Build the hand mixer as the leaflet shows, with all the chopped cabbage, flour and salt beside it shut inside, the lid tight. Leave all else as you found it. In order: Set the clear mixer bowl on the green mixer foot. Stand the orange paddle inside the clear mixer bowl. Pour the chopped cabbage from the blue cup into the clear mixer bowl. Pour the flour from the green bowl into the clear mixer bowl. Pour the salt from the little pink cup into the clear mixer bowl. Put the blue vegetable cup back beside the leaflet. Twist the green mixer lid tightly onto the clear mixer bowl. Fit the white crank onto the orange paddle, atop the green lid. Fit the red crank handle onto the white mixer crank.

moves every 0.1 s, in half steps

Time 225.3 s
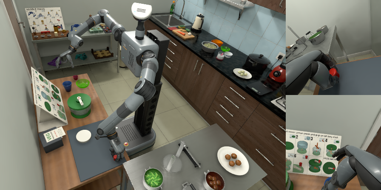C541 R370713553510587452402500480090t517493624i528600625m506600625r487540566e430643654 L487769397495598482422507562014t516469623i525439625m506439624r487460563e517652430

Lr500500497
hold
L500490500r500500497
L500470500
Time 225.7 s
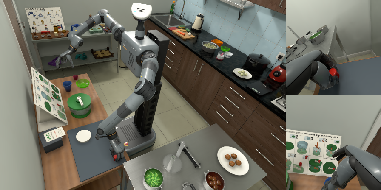C541 R370713553510587452402500480090t517493624i528600625m506600625r487540566e430643654 L487768397495598482422507562014t516469623i525439625m506439624r487460560e518651430

L495452504500504500500
L488440514500510500500m500517491r500499499
L477444529500518500500e517460504
L466460543500528500500t506461481i498523490m500518490r500499499e504466505
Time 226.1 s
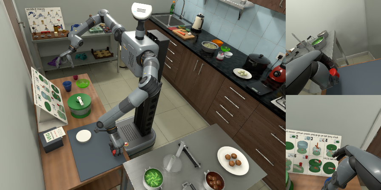C541 R370713553510587452402500480090t517493624i528600625m506600625r487540566e430643654 L484757400493598483427507568014t516469623i525439625m506439624r487459558e523644430

L458474550500536500500t507457477i498526489m500520489r500499499
L456480551500536500500t508453473i498528487m500522487r500499499
L456480551500536500500r500499499
L456478551500536500500t508459479i498524489m500520489r500499499
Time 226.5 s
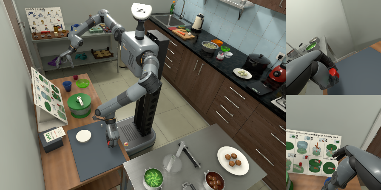C541 R370713553510587452402500480090t517493624i528600625m506600625r487540566e430643654 L474752412489598486448507585013t515469623i525440625m506439624r486458556e522640431

L456478551500536500500t507464483i498522491m500517491
L456478551500536500500
L456478551500536500500t507463483
L457478553500536500500
